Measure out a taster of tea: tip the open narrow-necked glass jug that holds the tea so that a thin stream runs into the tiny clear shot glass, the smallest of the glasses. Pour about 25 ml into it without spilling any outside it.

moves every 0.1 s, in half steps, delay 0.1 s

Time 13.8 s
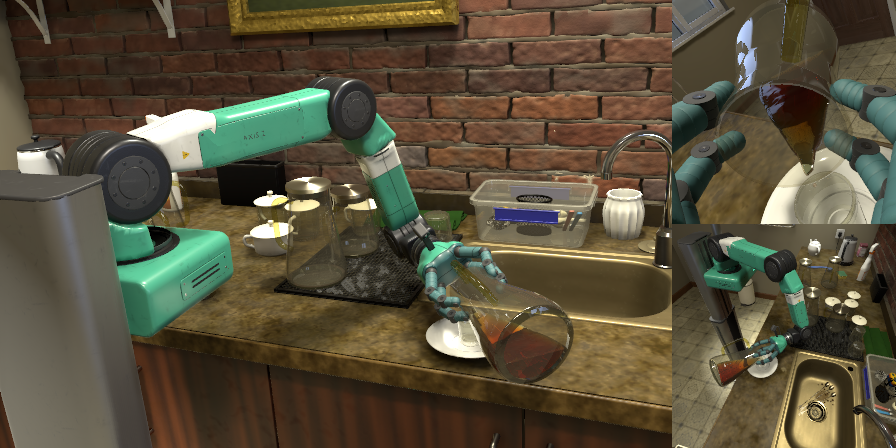C519 R545623513535509407416547473058t519463646i518538647m482536645r482464646e495551549

Ri503460485m503461488r503540486
Ri503460485m503461488r503540486
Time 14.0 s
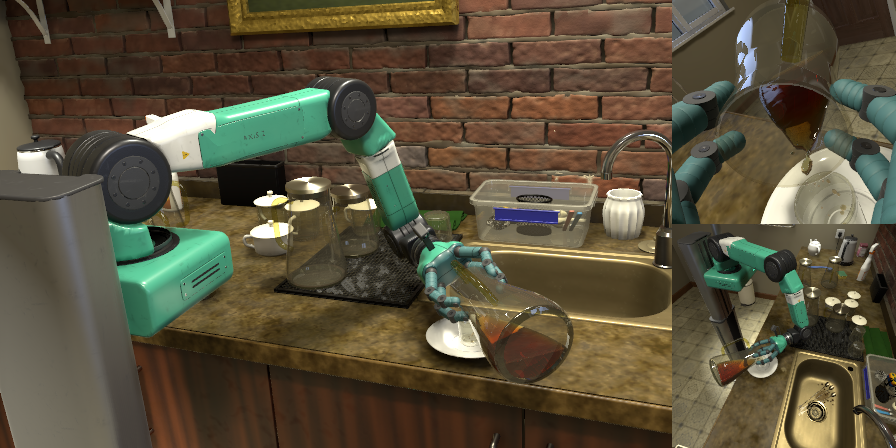C519 R545623513535509407416547473058t519463646i518538647m482536645r482464646e495551549

Ri503460485m503461488r503540486
Ri503460485m503461488r503540486
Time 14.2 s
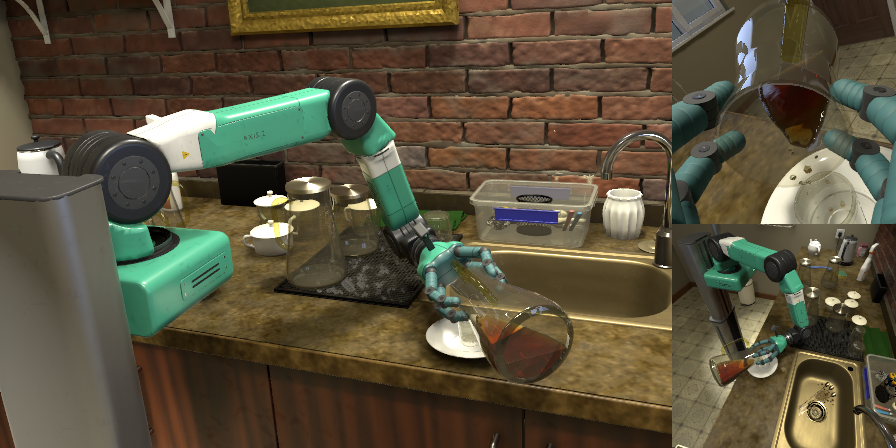C519 R545623513535509407416547473058t519463646i518538647m482536645r482464646e495551549

Ri503460485m503461488r503540486
Ri503460485m503461488r503540486
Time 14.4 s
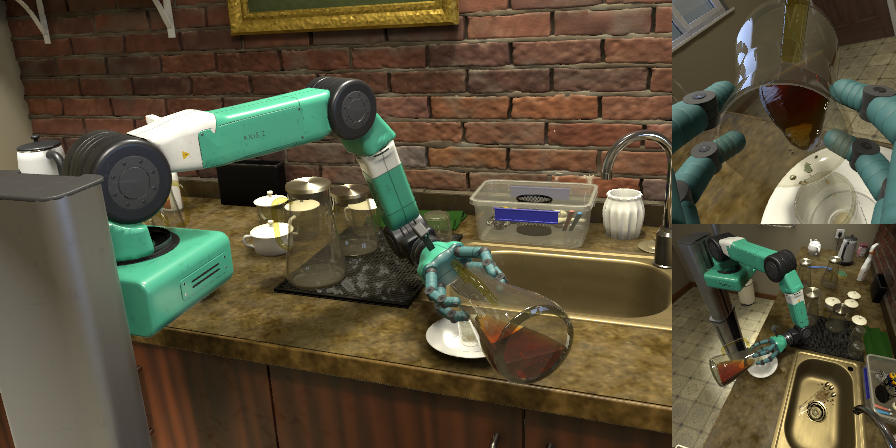C519 R545623513535509407416547473058t519463646i518538647m482536645r482464646e495551549

Ri503460485m503461488r503540486
Ri503460484m503461488r503540486
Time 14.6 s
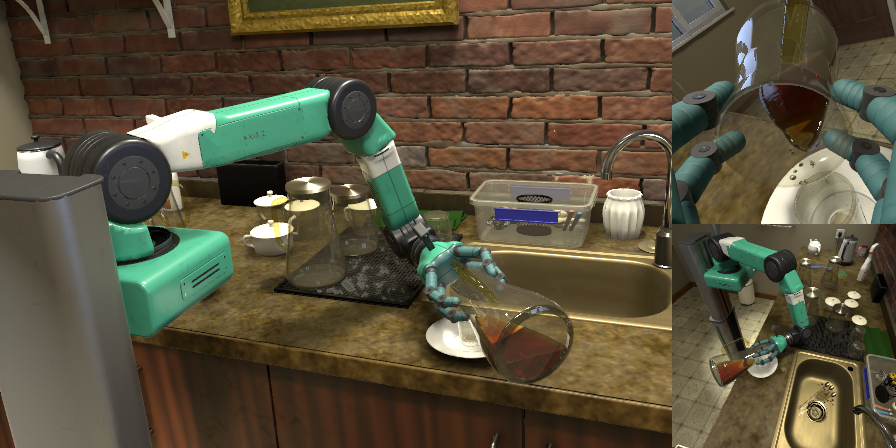C519 R545623513535509407416547473058t519463646i518538647m482536645r482464646e495551549

Ri503460484m504461488r503540486
Ri503460484m504461488r503540486
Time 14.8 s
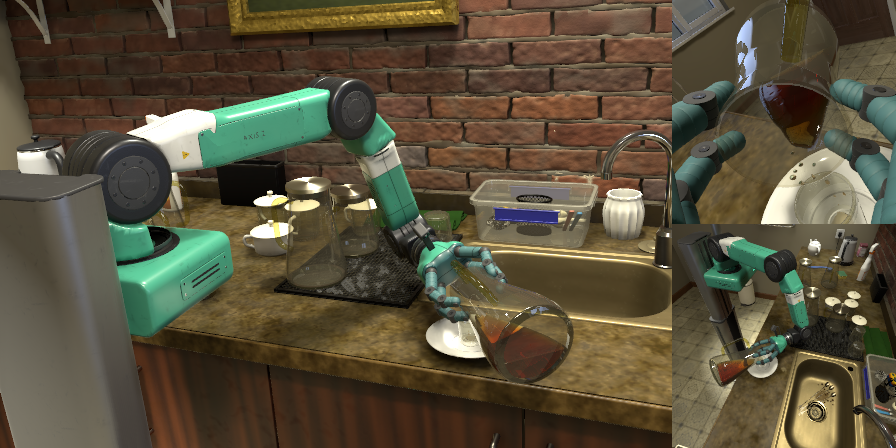C519 R545623513535509407416547473058t519463646i518538647m482536645r482464646e495551549

Ri504460485m504461488r504540486
Ri504460485m504461488r504540486
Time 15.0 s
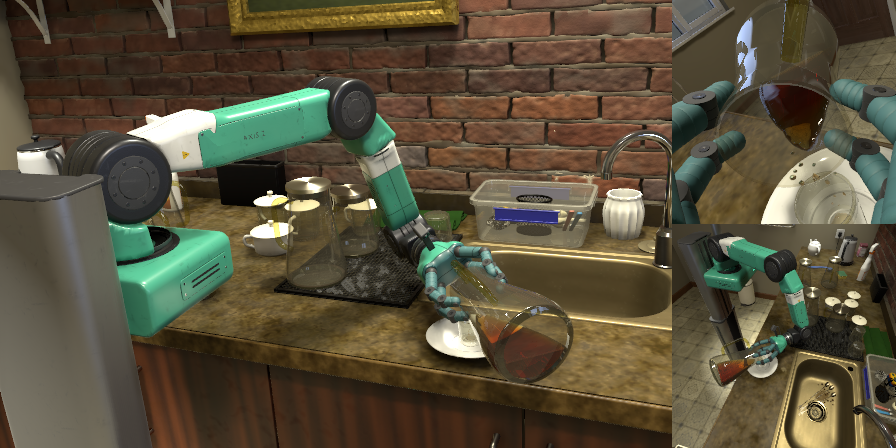C519 R545623513535509407416547473058t519463646i518538647m482536645r482464646e495551549

Ri504460484m504461488r504540486
Ri504460484m504461488r504540486
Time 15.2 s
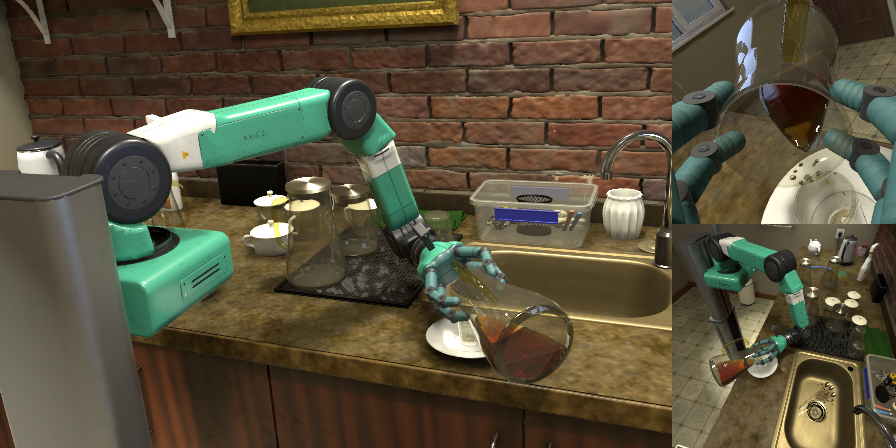C519 R545623513535509407416547473058t519463646i518538647m482536645r482464646e495551549

Ri504460484m504461488r504540486
Ri504460484m504461488r504540486
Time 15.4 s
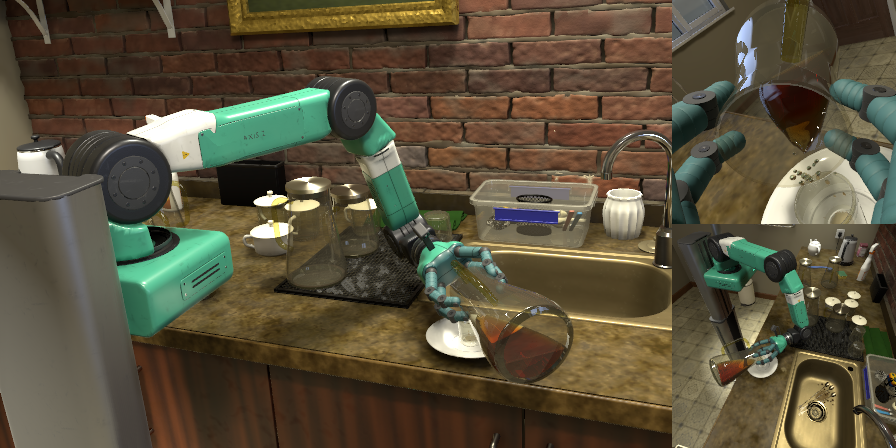C519 R545623513535509407416547473058t519463646i518538647m482536645r482464646e495551549

Ri504460484m504461488r504540486
R500496500497500499500i504460485m504461489r504540486
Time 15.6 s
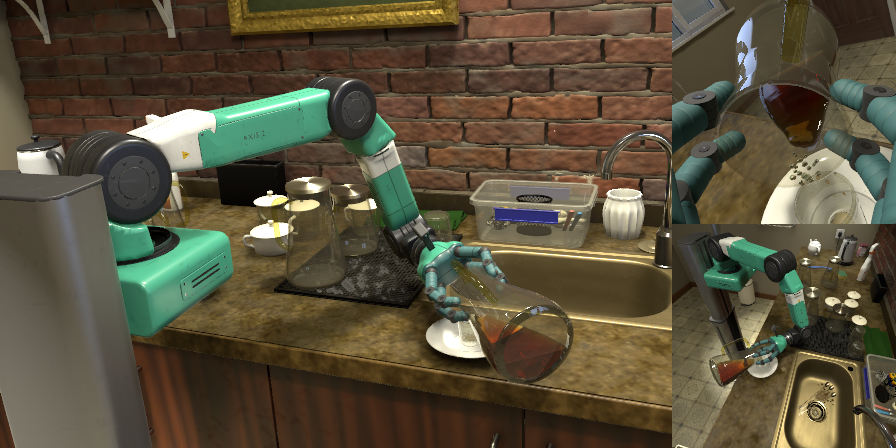C519 R545623513535509407416547473058t519463646i518538647m482536645r482464646e495551549

R500496500505500502500i504460485m504461489r504540486
R502496499511500503500i504460484m504461488r504540486
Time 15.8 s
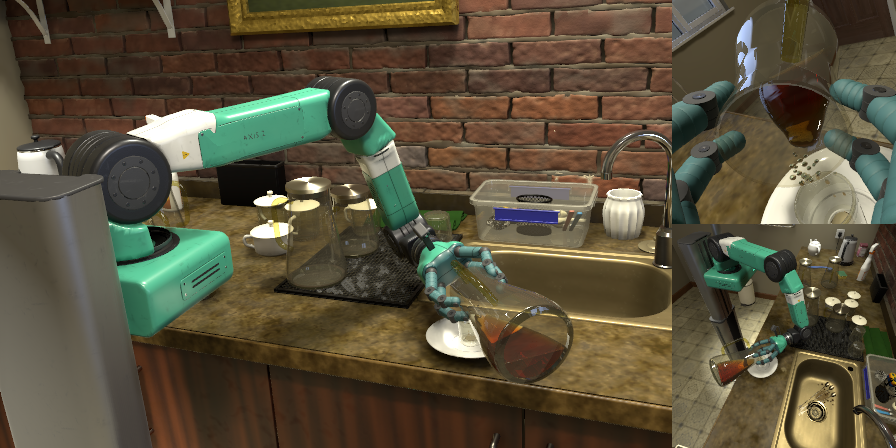C519 R546623513535509407416547473058t519463646i518538647m482536645r482464646e495551549

Ri504460484m504461488r504540486
Ri504460484m504461488r504540486
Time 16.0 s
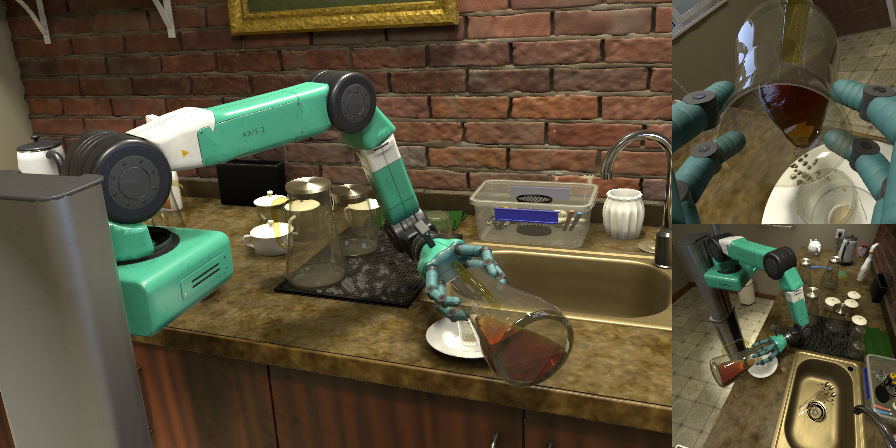C519 R546623513535515408415547475058t519463646i518538647m482536645r482464646e495547549

R498498501i504460484m504461488r504540486
Ri504460484m504461488r504540486
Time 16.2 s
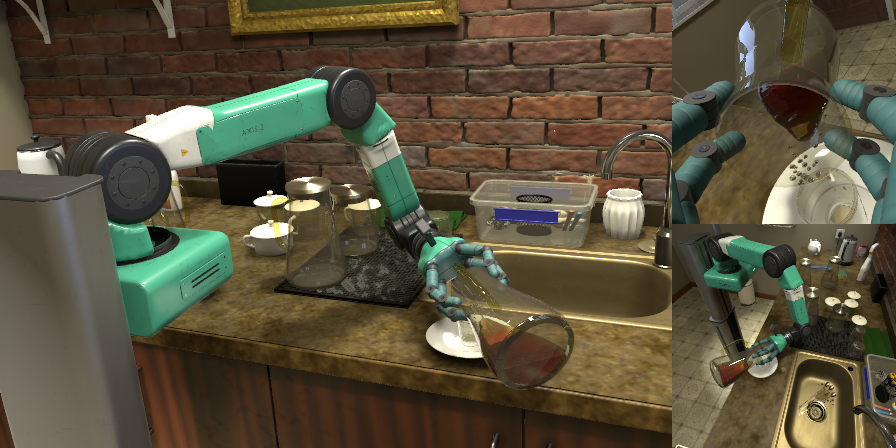C519 R546623513535517408415547476058t519463646i518538647m482536645r482464646e495546549

Ri504460484m504461488r504540486
Ri504460484m504461488r504540486
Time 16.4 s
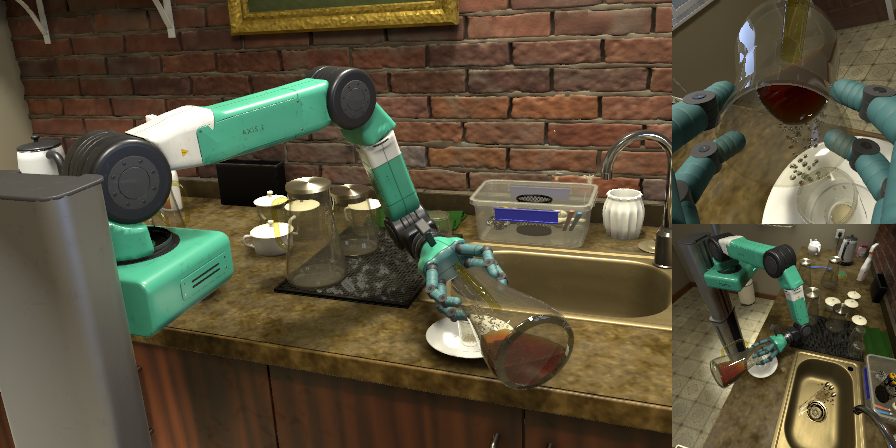C519 R546623513535517408415547476058t519463646i518538647m482536645r482464646e495546549

Ri504460484m504461488r504540486
Ri504460484m504461488r504540486
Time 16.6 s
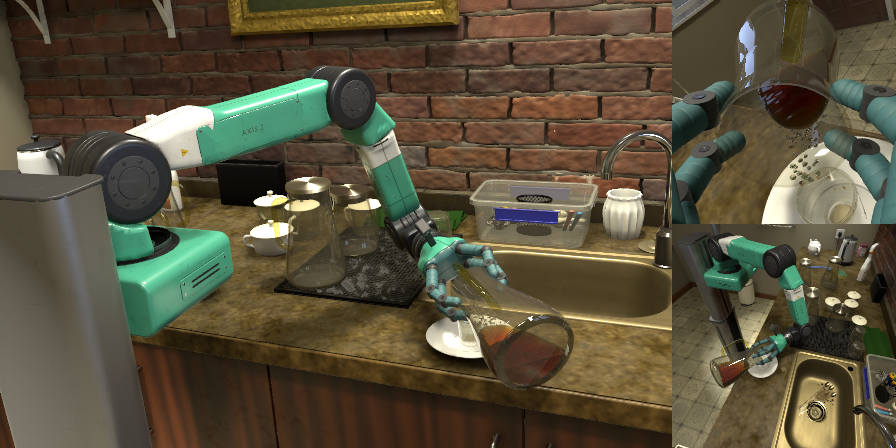C519 R546623513535517408415547476058t519463646i518538647m482536645r482464646e495546549

Ri504460484m504461489r504540486
Ri504460484m504461489r504540486
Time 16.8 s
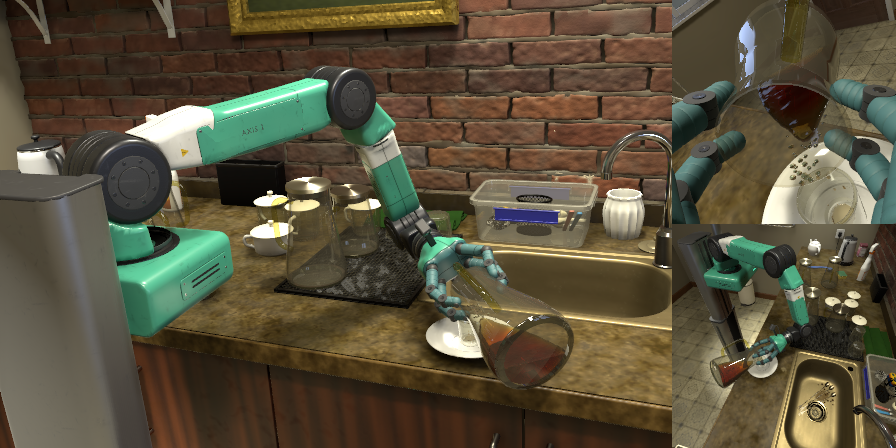C519 R546623513535517408415547476058t519463646i518538647m482536645r482464646e495546549

Ri504460484m504461489r504540486
Ri504460484m504461489r504540486
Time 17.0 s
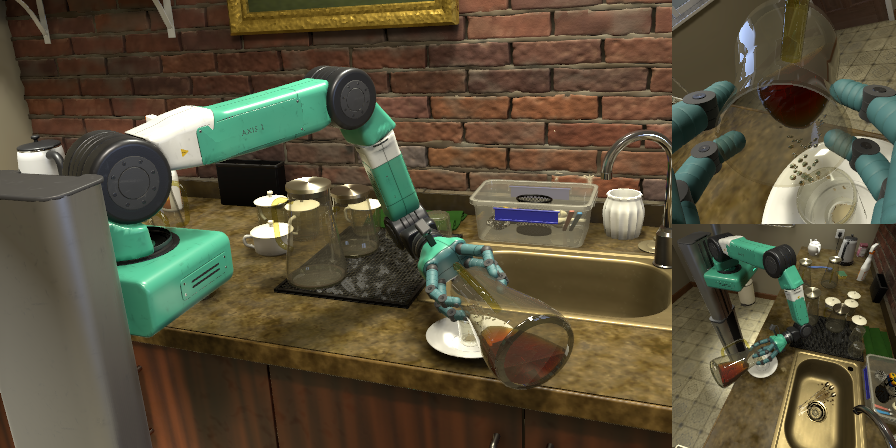C519 R546623513535517408415547476058t519463646i518538647m482536646r482464646e495546549

Ri504460484m504461489r504540486
Ri504460484m504461489r504540486
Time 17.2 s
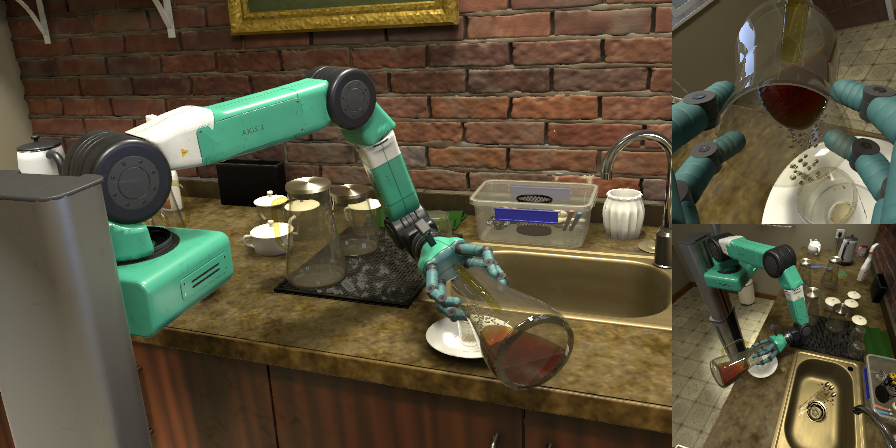C519 R546623513535517408415547476058t519463646i518538647m482536646r482464646e495546549

Ri504460484m504461489r504540486
Rt498526492i504460484m504461489r504540486
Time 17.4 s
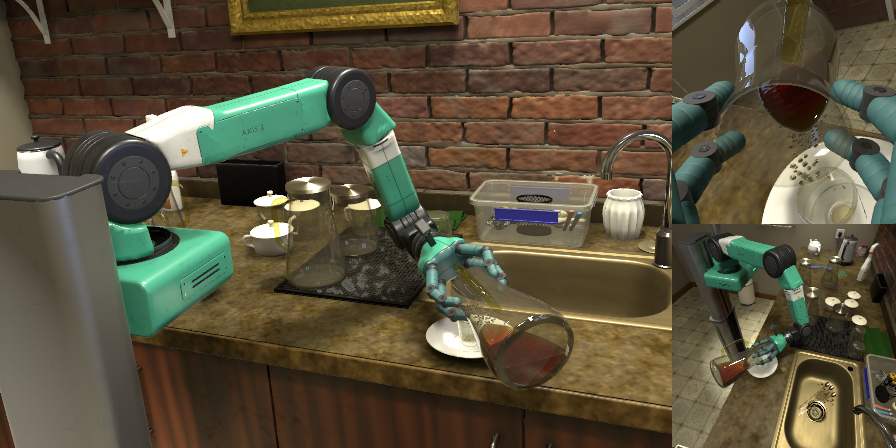C519 R546623513535517408415547476058t519463646i518538647m482536646r482464646e495546549

Ri504460484m504461489r504540486
Ri504460484m504461489r504540486
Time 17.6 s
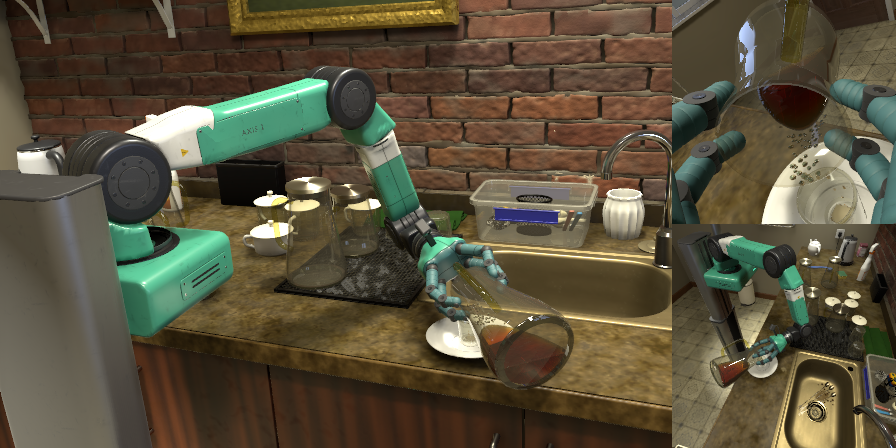C519 R546623513535517408415547476058t519463646i518538647m482536646r482464646e495546549

Ri504460484m504461489r504540486
Ri504460484m504461489r504540486
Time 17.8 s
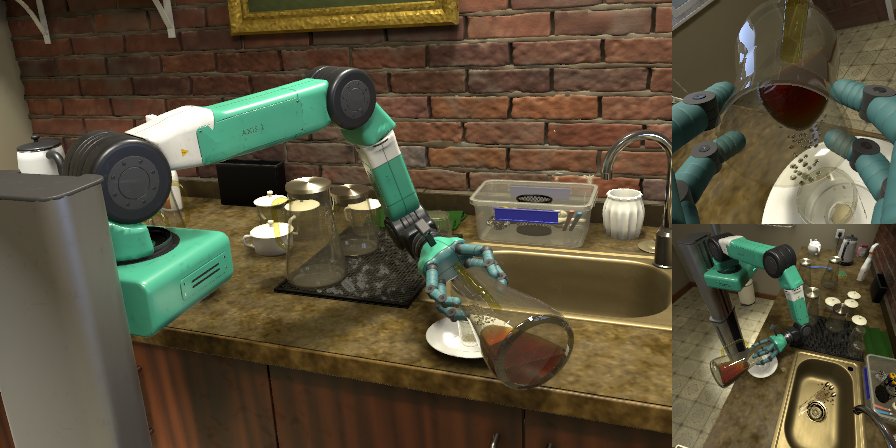C519 R546623513535517408415547476058t519463646i518538647m482536646r482464646e495546549

Ri504460484m504461489r504540486
Ri504460484m505461489r504540486
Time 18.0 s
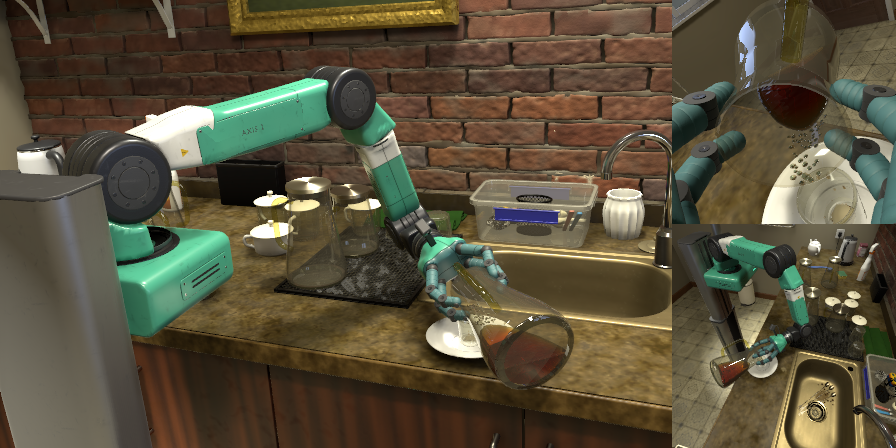C519 R546623513535517408415547476058t519463646i518538647m482536646r482464646e495546549

Ri504460484m505461489r504540486
Ri504460484m505461489r504540486
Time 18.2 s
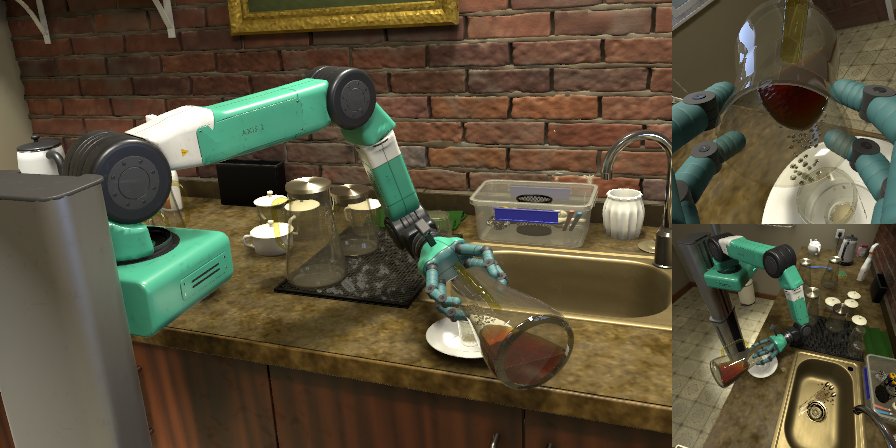C519 R546623513535517408415547476058t519463646i518538647m482536646r482464646e495546549

R498496501493500499500i504460484m505461489r504540486
R498496501489500497500i504460484m505461489r504540486
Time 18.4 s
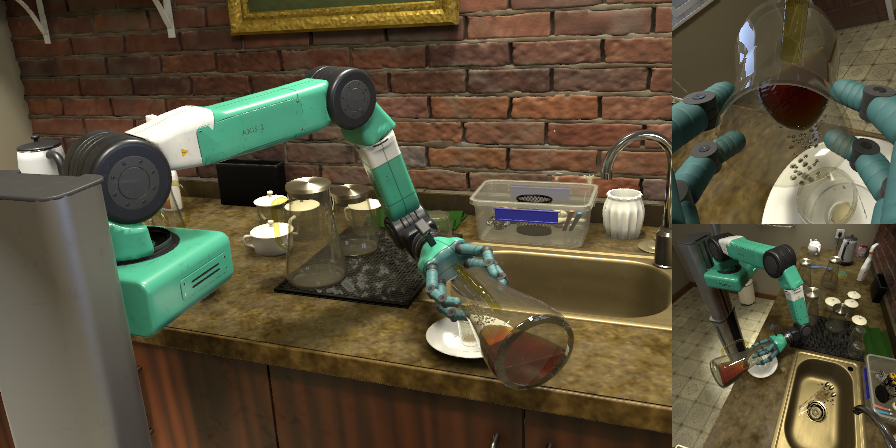C519 R546623513535517408415547476058t519463646i518538647m482536646r482464646e495546549

R498498501486500496500i504460484m505461489r504540486
R498498501486500496500i504460484m505461489r504540486
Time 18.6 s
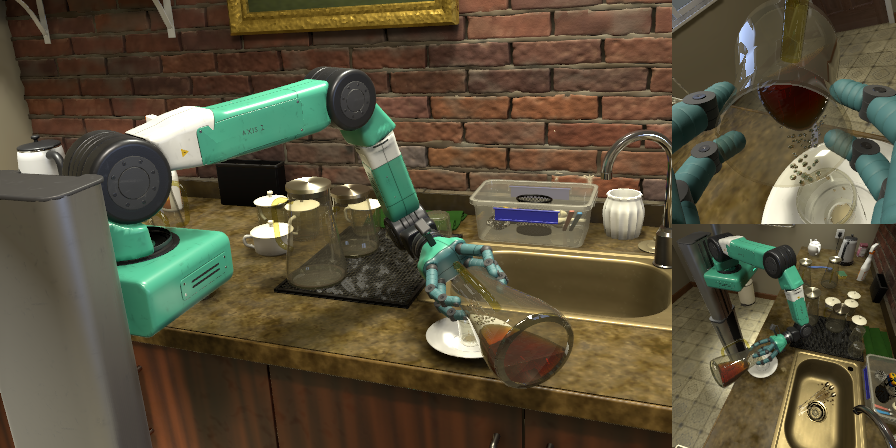C519 R546623513535515407415546475058t519463646i518538647m482536646r482464646e495547549

R500498500488500495500i504460484m505461489r504540486
R500496500488500495500i504460484m505461489r504540486
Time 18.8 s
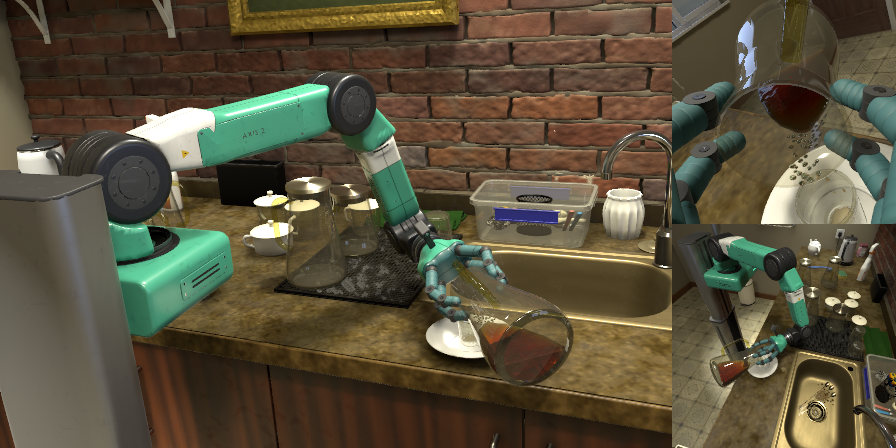C519 R546623513535512407415546474058t519463646i518538647m482536646r482464646e495549549

Ri504460484m505461489r504540486
R498498501492500498500i504460484m505461489r504540486
